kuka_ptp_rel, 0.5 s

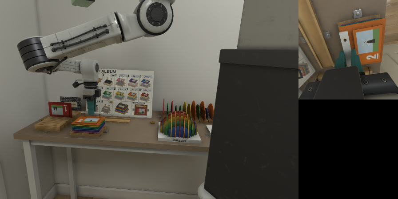R joints -73 71 104 104 -68 -81 89, 712 115 64, 0 0 -100, -83 56 0, 17. Torso joints 488. Base. Camera -215 325 372, 83 -50 -25, -51 -86 4

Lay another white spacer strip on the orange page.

PTP_REL {A1 0.16, A2 -1.01, A3 0.91, A4 -1.14, A5 1.08, A6 0.94, A7 0.41}
GRIP(10.0)
